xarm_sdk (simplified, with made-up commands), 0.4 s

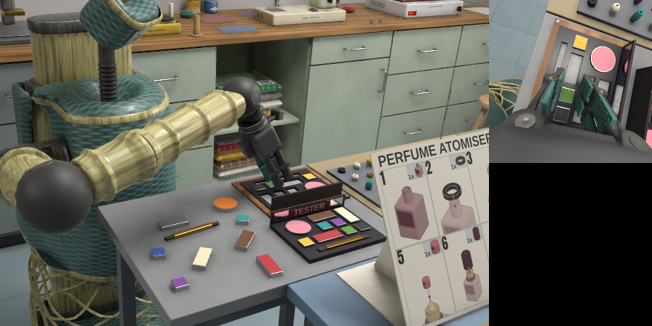R 395 278 41, 3 47 -88, 100 -6 0, 32. Camera 1392 -482 641, -76 50 -42, 54 84 5
arm.set_servo_cartesian([394.5, 278.4, 41.1, -179.9, -28.2, 86.6])
arm.set_gripper_position(240)

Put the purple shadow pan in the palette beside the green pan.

arm.set_servo_cartesian([408.1, 259.8, 56.4, -180.0, -28.2, 80.0])
